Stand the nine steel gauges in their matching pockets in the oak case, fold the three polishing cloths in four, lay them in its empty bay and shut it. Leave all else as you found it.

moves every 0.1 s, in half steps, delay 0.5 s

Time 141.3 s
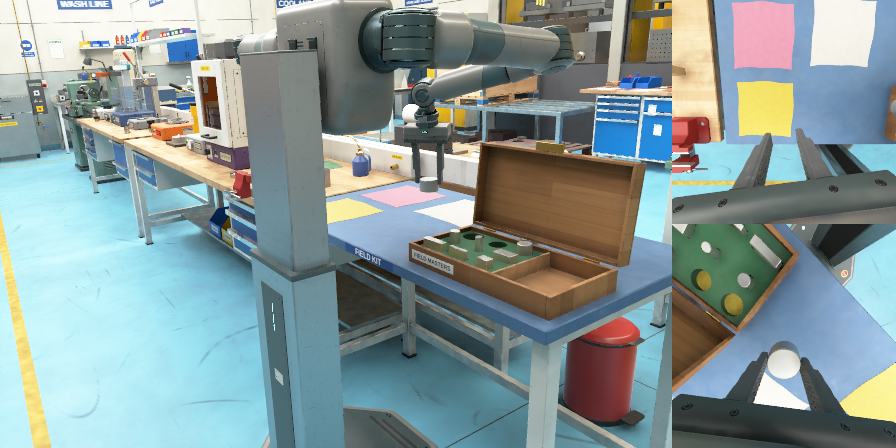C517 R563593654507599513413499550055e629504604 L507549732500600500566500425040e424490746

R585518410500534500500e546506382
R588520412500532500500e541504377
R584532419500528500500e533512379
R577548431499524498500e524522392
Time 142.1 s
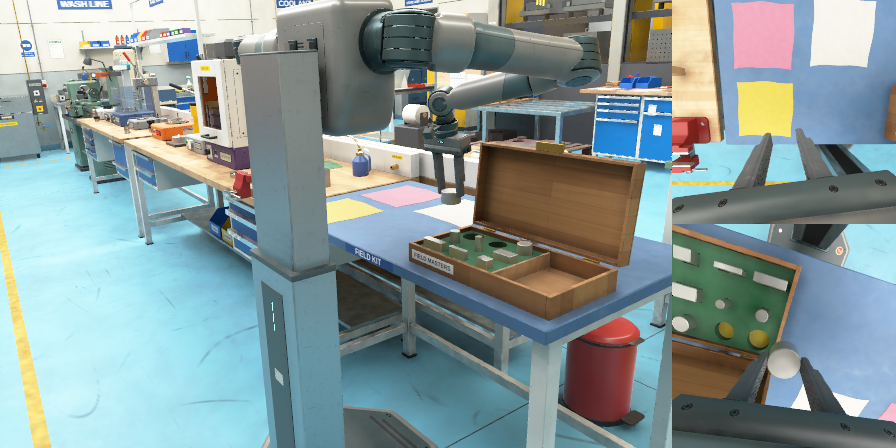C517 R580599633511599510439499579055e639509577 L507549732500600500566500425040e424490746

R506546498e493528498
R501530498e495520497
R499516496e496512501
Re499502502
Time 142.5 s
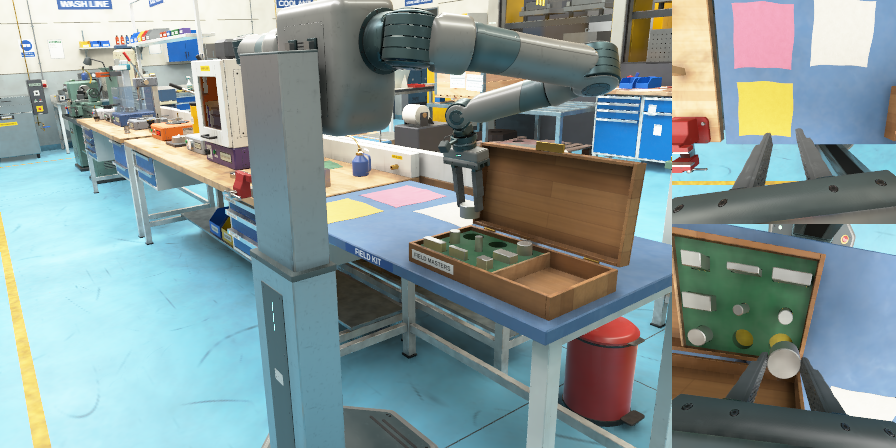C517 R589611626512599509446499584055e640515567 L507549732500600500566500425040e424490746

hold
hold
R499494498
hold
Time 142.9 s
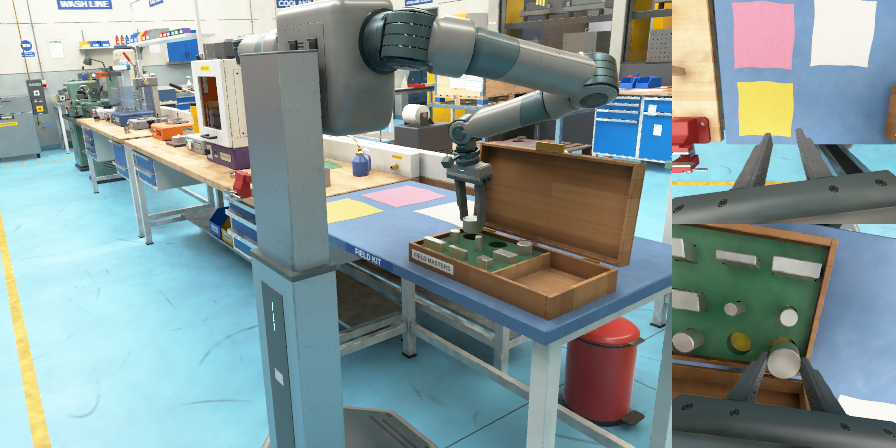C517 R590618626512599509446499584055e639520567 L507549732500600500566500425040e424490746

hold
R501498496
R501502496
R501506496
R501508496
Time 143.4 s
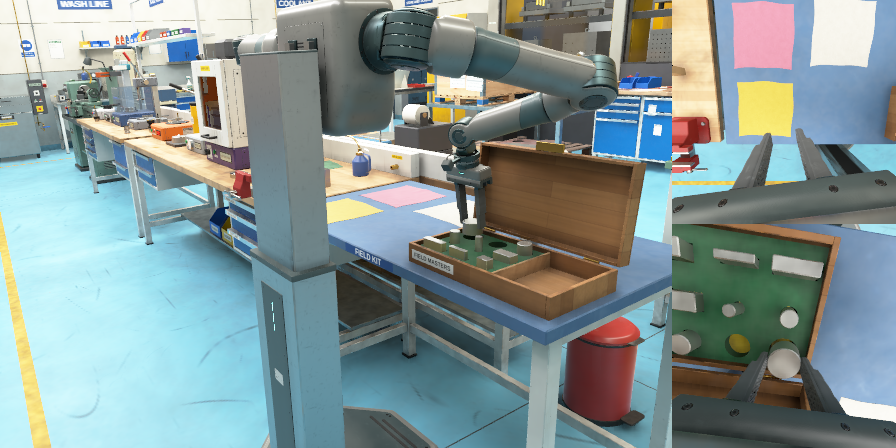C517 R590618626512599509446499584055e639520567 L507549732500600500566500425040e424490746

R501510496
R501510496
R499508496
R499508496
R499508498
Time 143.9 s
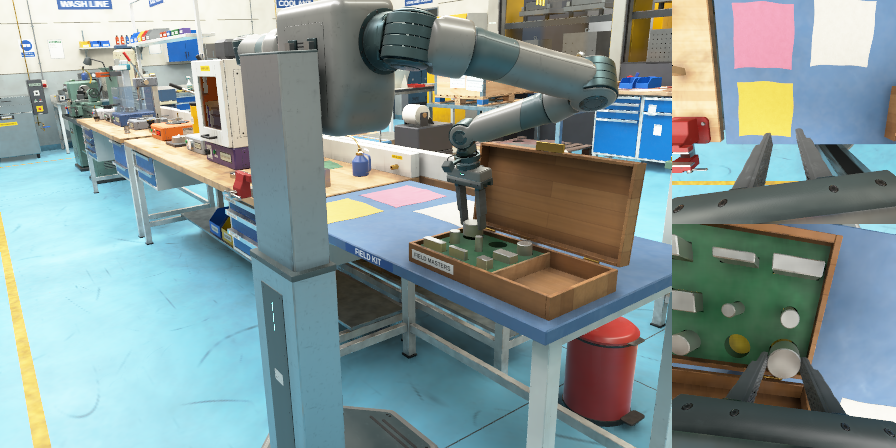C517 R590620626512599508446499584055e639521567 L507549732500600500566500425040e424490746

R499508498
R499508498
R497508497
R497508497
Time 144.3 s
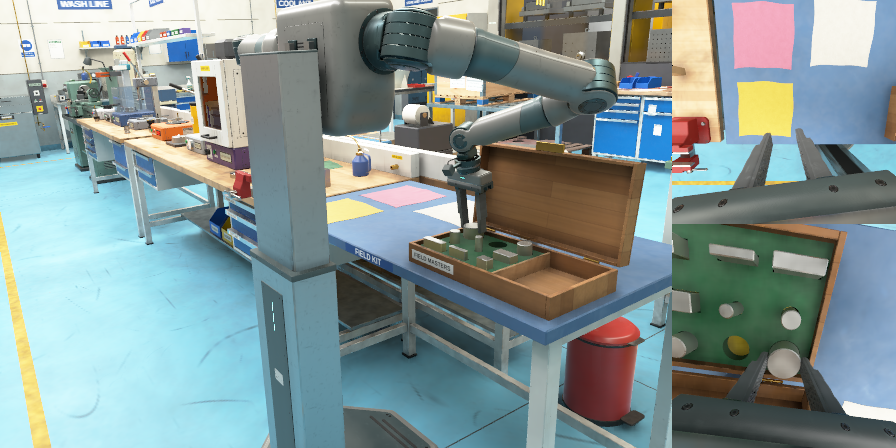C517 R591622626512599509446499584055e639522566 L507549732500600500566500425040e424490746

R497508497
R499508498
R499508498
hold
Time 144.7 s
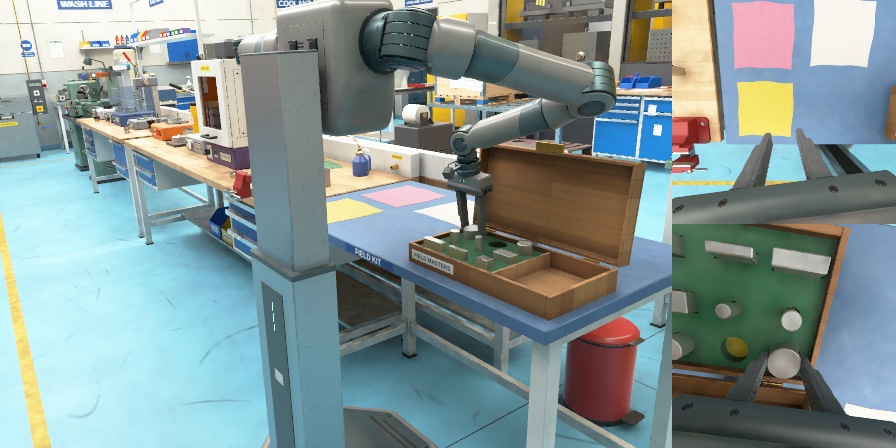C517 R591624626512599508446499584055e638524566 L507549732500600500566500425040e424490746

R499494496
hold
hold
hold
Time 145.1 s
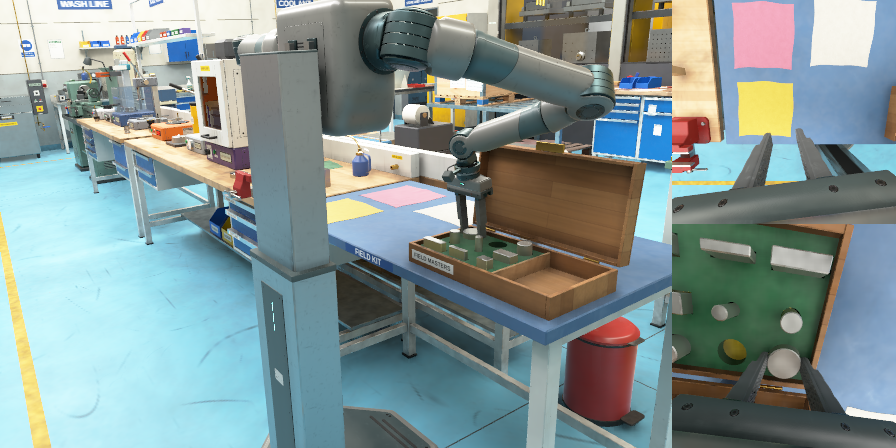C517 R590626626512599508446499584055e638525566 L507549732500600500566500425040e424490746

hold
hold
R499498498500500500510
R499498498500500500506
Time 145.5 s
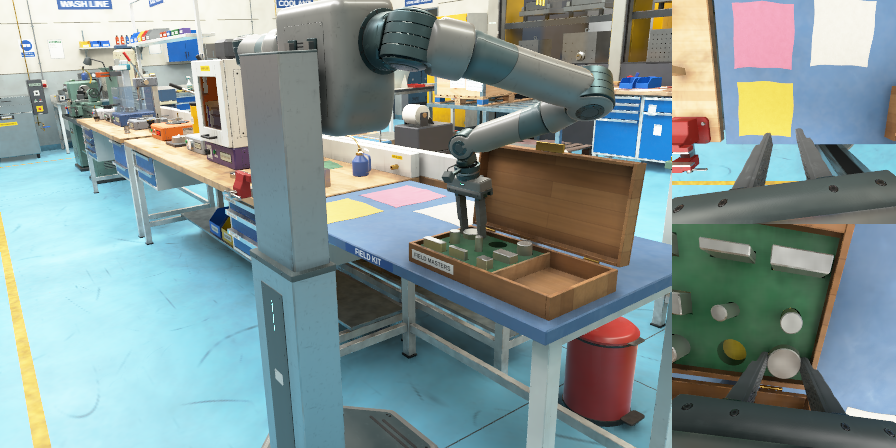C517 R590626626512599509446499584055e638525566 L507549732499600500566500425040e424490746

hold
hold
hold
R499500498
hold
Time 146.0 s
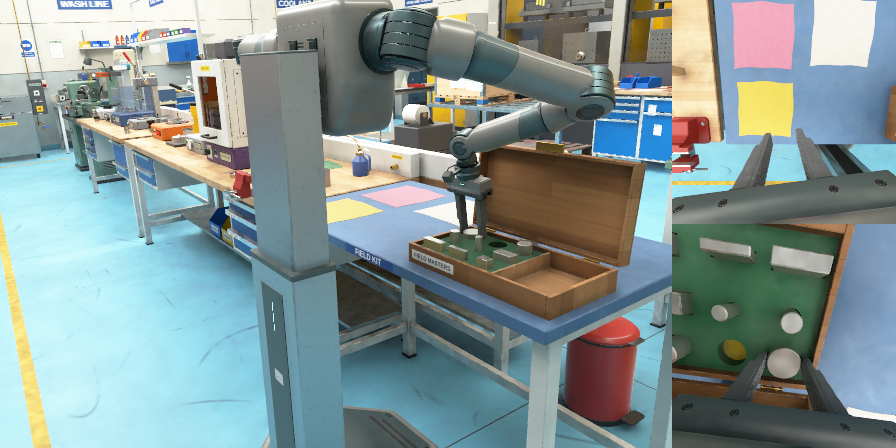C517 R590626626512599509446499584065e638525566 L507548732500600500566500425040e424490746

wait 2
R499490496
R499480496
R497462497
R495446495
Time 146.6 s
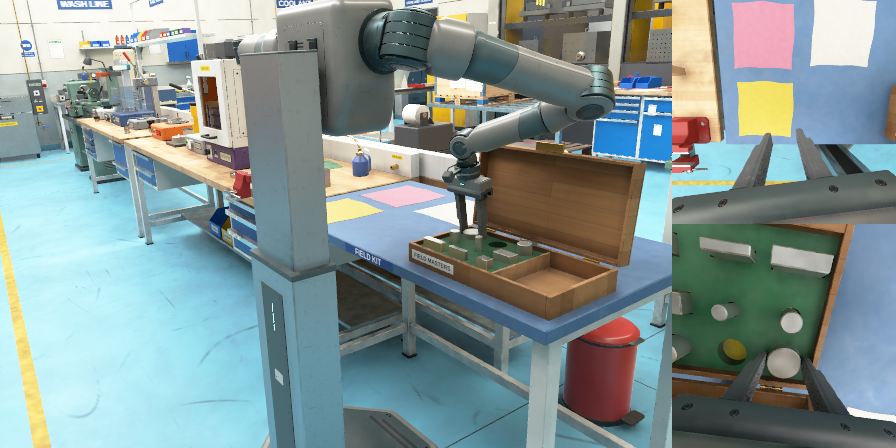C517 R590626626512599508446499584061e638525566 L507549732500600500566500425040e424490746

R491424496e512454505
R486408495e513442511
R475396509500496500500e510434530
R461394523500490500500e504434553
R440408546500482500500e492446585
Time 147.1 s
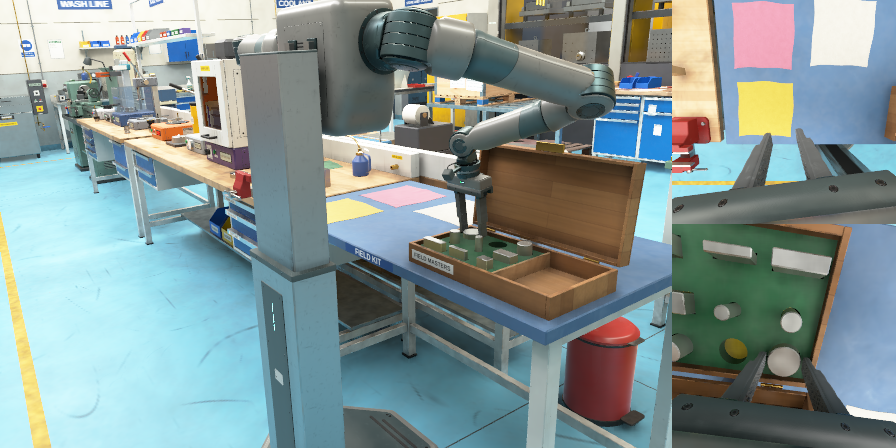C517 R590622626512599509446499584061e639523566 L507549732500600500566500425040e424490746

R424426564500476500500e478462610
R413448578499472498500e467472629
R410460587499468498500
R412468588500464500500
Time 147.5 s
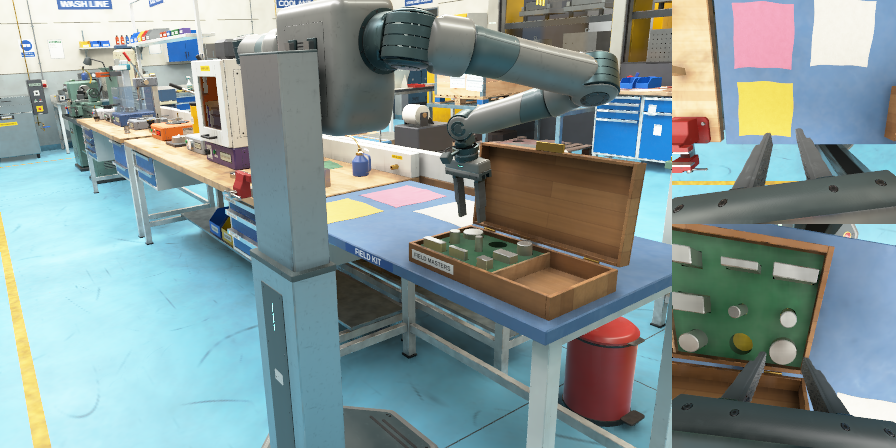C517 R588609626512599509446499584061e640514569 L507549732500600500566500425040e424490746

R420470588500460500500
R438476577500456500500
R460480565502454499500
R481484551502454501500
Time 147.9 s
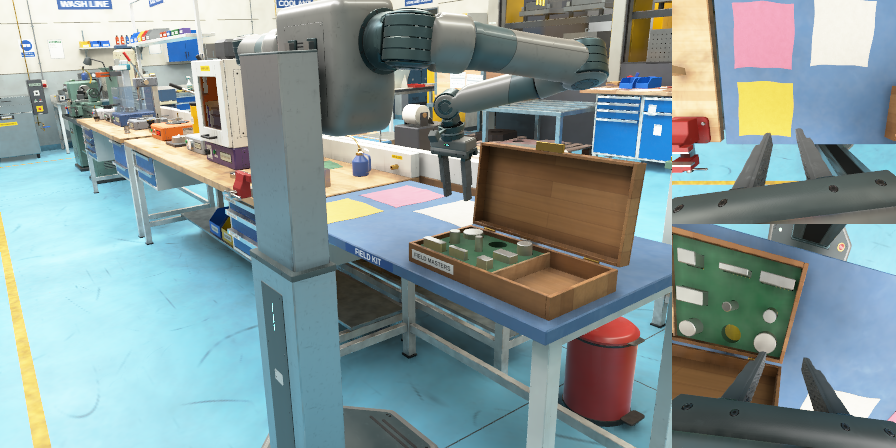C517 R577598636511599510436500577061e636509587 L507549732499600500566500425040e424490746

R497488540502454501500e495468514
R505490534502454501500
R511492532504452499500
R510492530504452499500
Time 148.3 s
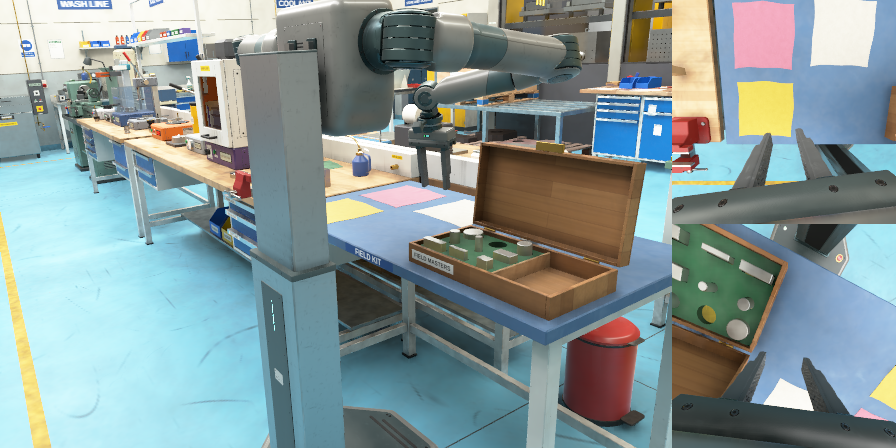C517 R565594650509599512421500561061e630505602 L507549732500600500566500425040e424490746

R510492530504454499500
R510490530502454501500
R512490530502454501500
R510492530502454501500
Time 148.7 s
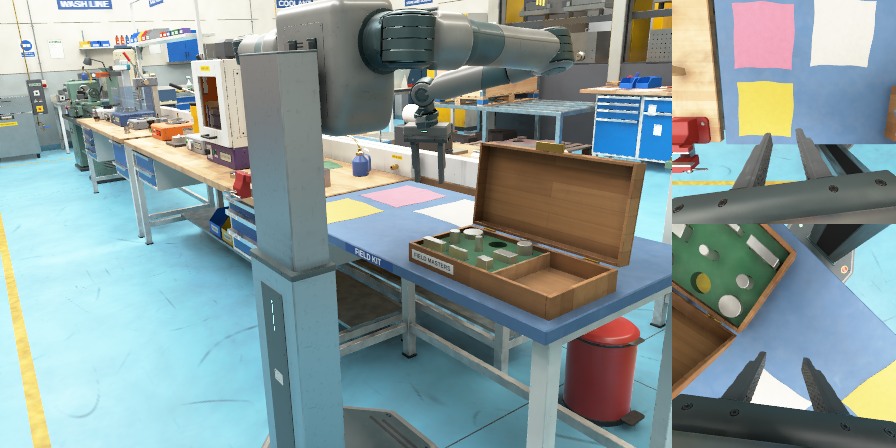C517 R564592657506599514408499540061e629501604 L507548732500600500566500425040e424490746

R510492530504452499500
R510492530504452499500e501474502
R510490530504452499500
R510492528502454499500
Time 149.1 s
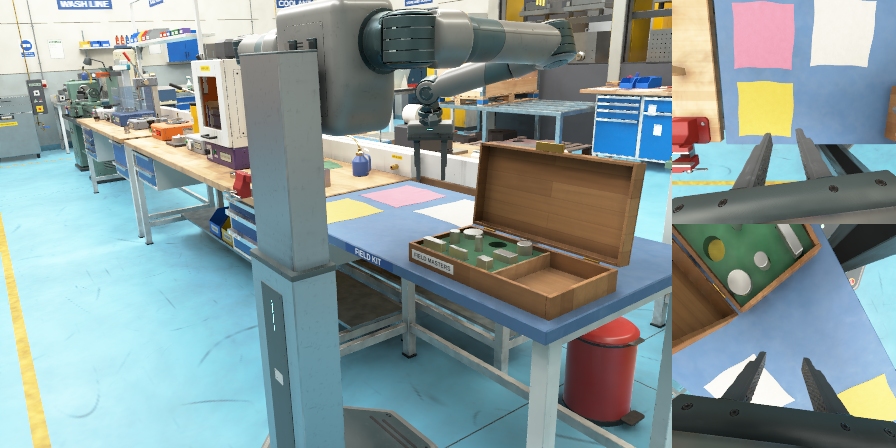C517 R566591663501599517401499512061e630497603 L507549732500600500566500425040e424490746

R510492528502454499500
R512492528502454499500
R514492527502454501500
R516492527502454501500
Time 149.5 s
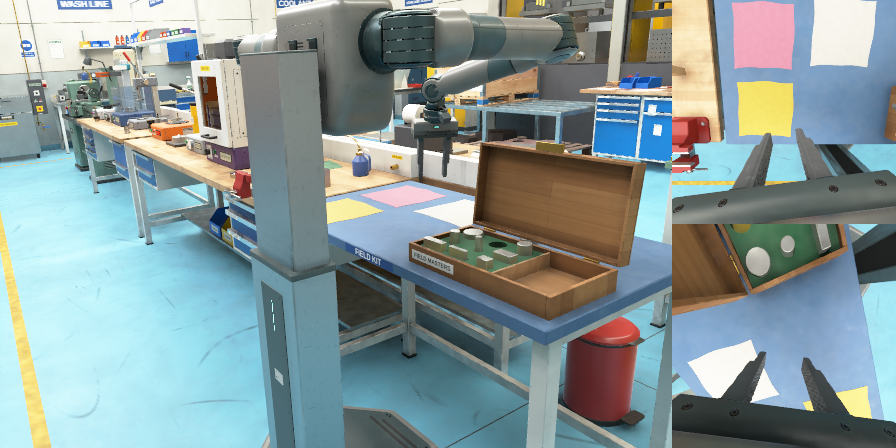C517 R568590668497598518401499487061e630494603 L507549732500600500566500425040e424490746

R519494524502452501500
R522494521504452501500
R526496520505452503500
R531498516504454505500
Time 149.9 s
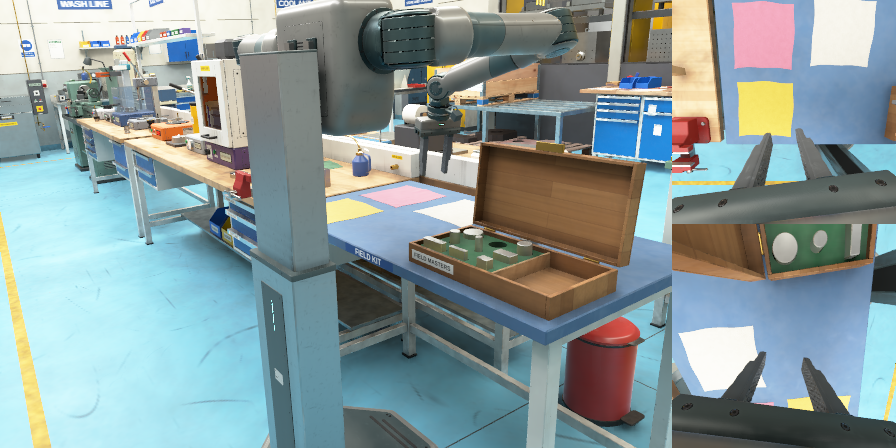C517 R570589673492598517407499463061e630491604 L507549732500600500566500425040e424490746

R535500513504454505500e506508492
R537500513504454505500e506512490
R539500512504454505500
R539500512504454505500
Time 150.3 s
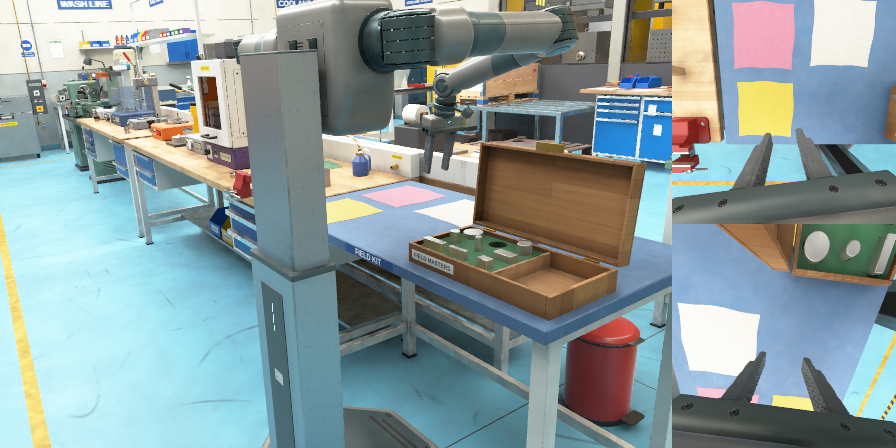C517 R573589677487598516420499441061e630491603 L507549732500600500566500425040e424490746

R538502510504454505503
R540502510504452505500
R538502510504452505500
R540500510504452505500
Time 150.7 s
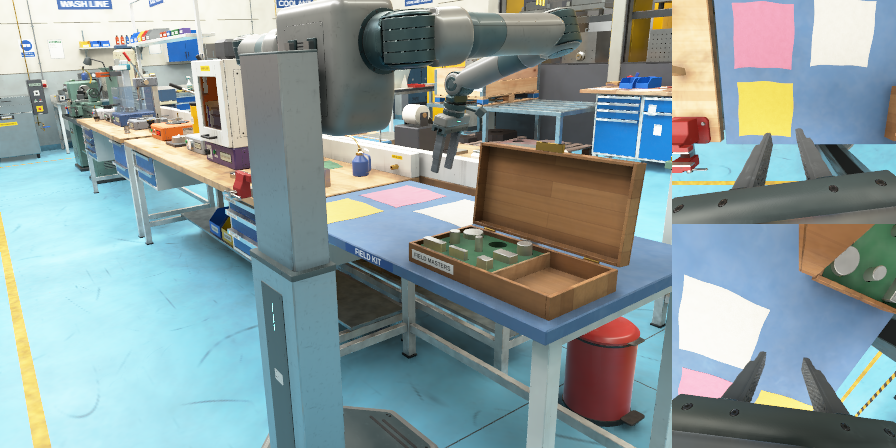C517 R578589679481597514434498425061e631493601 L507549732500600500566500425040e424490746

R538502508502454506500
R538500510502454506500
R540500510503454503500e487520520
R540500510503454503500e484516525
